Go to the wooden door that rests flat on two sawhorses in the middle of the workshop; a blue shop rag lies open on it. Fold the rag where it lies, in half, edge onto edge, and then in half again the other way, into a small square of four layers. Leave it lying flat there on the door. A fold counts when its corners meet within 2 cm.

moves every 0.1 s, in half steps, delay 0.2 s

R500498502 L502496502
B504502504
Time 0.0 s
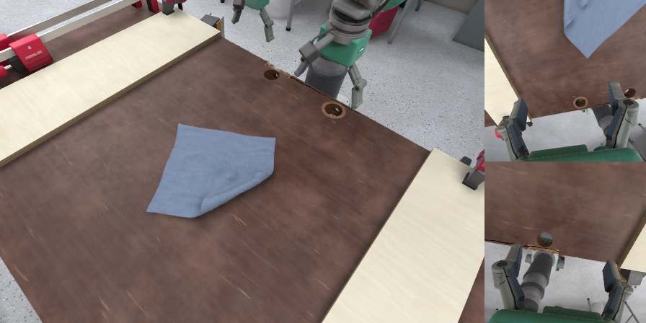C555 R510623446500600500427500568116e513503501 L545601359500600500427500568116e602507409

B514508513
B527516525
B539524535
R508498489 B547530542
B550532546
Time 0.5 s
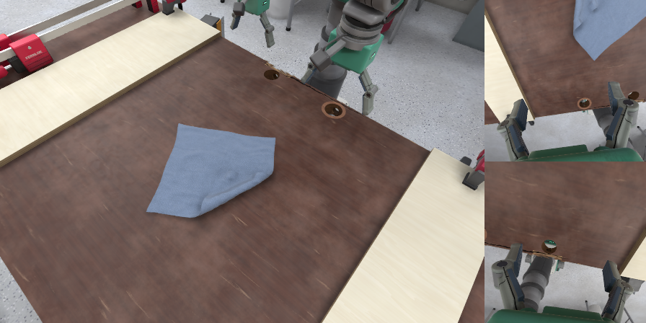C555 R510623435500600499423501564116e512503492 L549600350501600499424501564116e604507403

B549531545
L503496505 B543526540
B533519531
B520511519
hold
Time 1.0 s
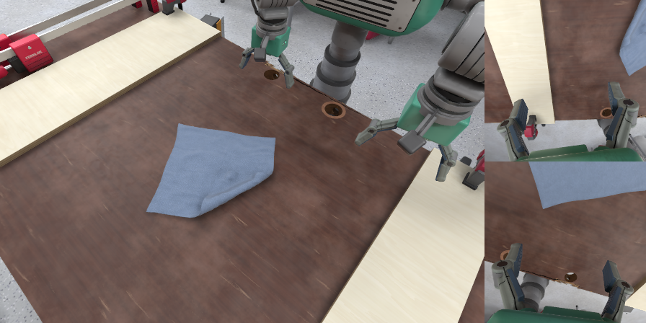C555 R519623392499600501414499552116e510503450 L571602313500600501414499552116e615507377

hold
hold
hold
hold
hold
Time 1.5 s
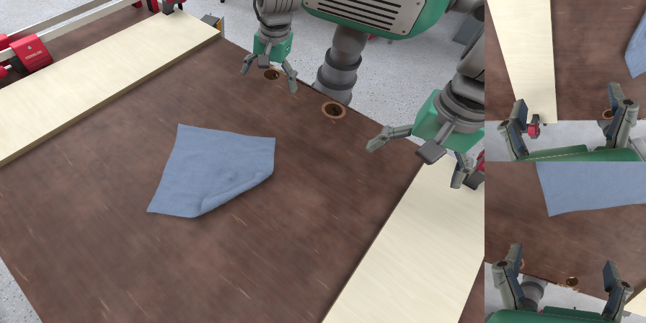C555 R519622389500600500413500550116e509503443 L572601312500600500414500550116e616507373

hold
hold
hold
hold
R489498492498498500497 L489502508498504500496
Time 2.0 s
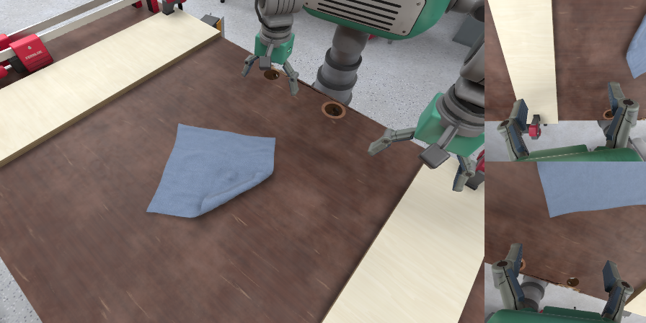C555 R520622388500600500413500550116e510503442 L573601310500600500413500550116e617507372

R475500480496496499487 L475508514496508499486
R454504460494490501500 L451520525494514497500
R434508445490486500481 L432530534492522497474
R423512435488484500500 L419538539492526497500
R418512430488484502488 L414538541490528496487
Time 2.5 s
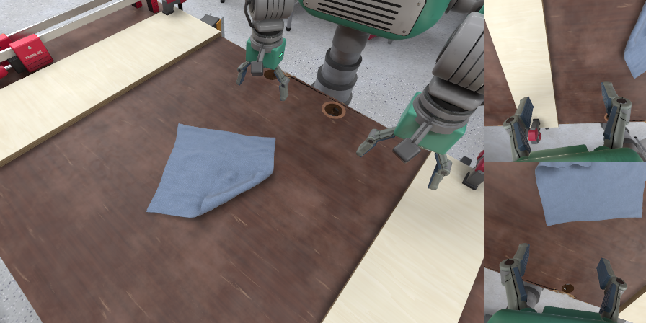C555 R513623381499600497411501546099e507505440 L566605314501600497418502557095e613508373

R418512428485482504500 L414540543490530496500e446534506
R420514428486480502486 L416540541490532498485e456536497
R422516431484480501500 L419542539490532498500e461540488
R422518431484480501485 L419542539488532496483e465546480
R424518431483478503500 L421542540488534496500e467550476
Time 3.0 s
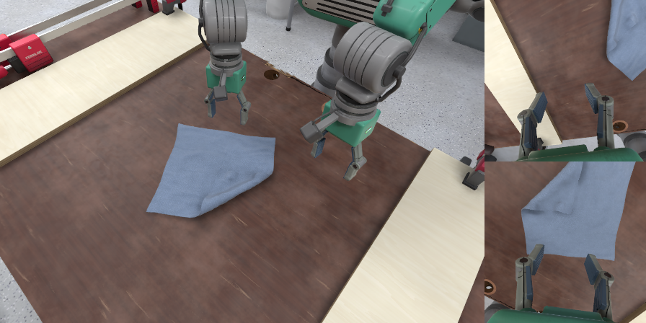C555 R492628362501599486405505530067e491515434 L544616324503599489436510576063e599516376

R428520432483478503486 L423542538488536498484e466554474
R432522434481478503500 L425544537488536498500e468558474
R437522439482478501500 L429542535488536498500e467562476
R442522444482476501500 L436542532488536496500e467564480
R447522449483476503500 L441540529488536498500e468564485
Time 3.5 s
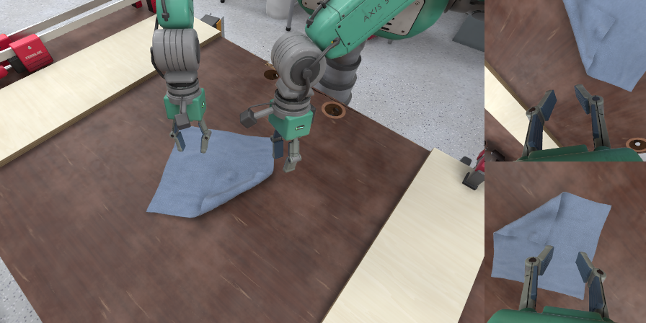C555 R472634345503596472401506510041e475531430 L522628333501597478463521591034e591528371

R453524454483478503500 L447540528488536498500e472564485
R458526459482478501500 L453540527486538498500e474562488
R461524463482478501500 L456538523487538496500e478562488
R465526468481478503500 L460538522488536496500e480564487
R472528471483478503500 L467538519488536496500e486562486
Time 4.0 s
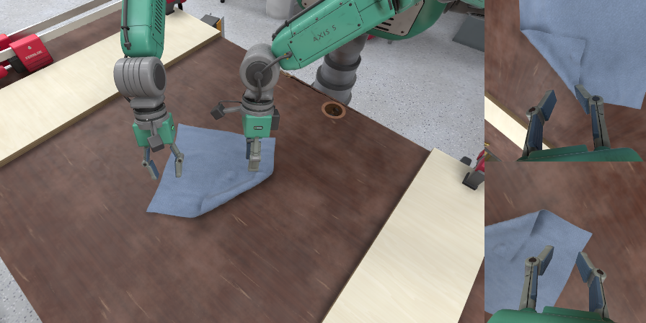C555 R458641332510591460401506488041e464551429 L507639340495594467496532595034e583543368

R476528476484478501500 L471536516488536498500e488558486
R481530481486480502500 L475532514490532498500e490556488
R484530487488484502500 L482528511490526498500e493548491
R491524492492490501500 L491520509494516499500e495542491
R497510495 L495510505e497532493
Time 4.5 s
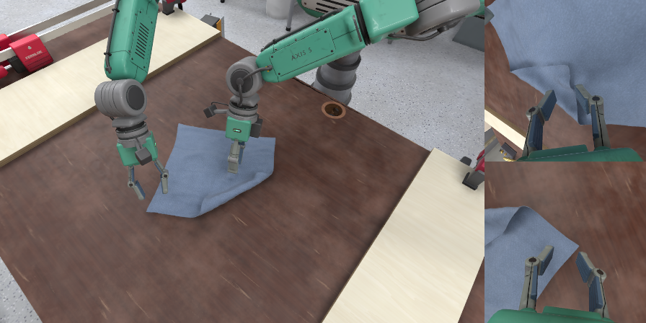C555 R451650325517585451405501469041e458569429 L498650345488591461526541588034e579557365

R502502498 L502504502
hold
hold
hold
hold
hold
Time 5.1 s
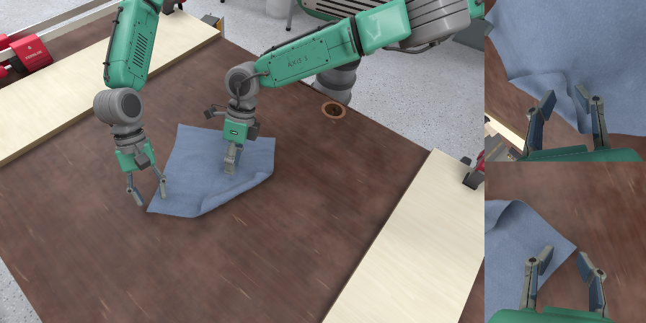C555 R449653324519584449406500466041e458575429 L497652345486591460530542586034e579562364

R506494503 L506494501
R508492503
R506492503 L506494501
hold
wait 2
R504506499 L501504496504502499500
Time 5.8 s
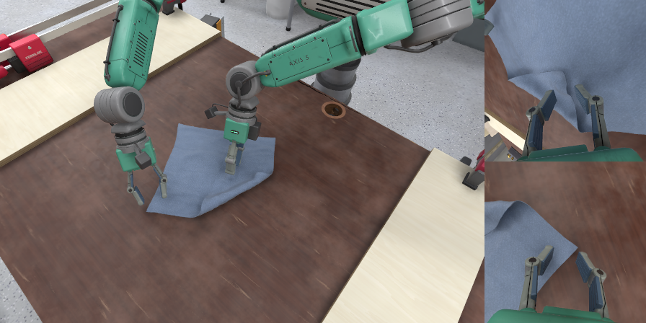C555 R450653324519584449406500466041e458574429 L497652345486591460530542586034e579561363

R503516494 L498510489507504497500
R503518494 L499510484506502499500
R502512500500500502492 L499504484504502499500
R506506503 L498498486
R510506504500500502483 L496500485502500500491
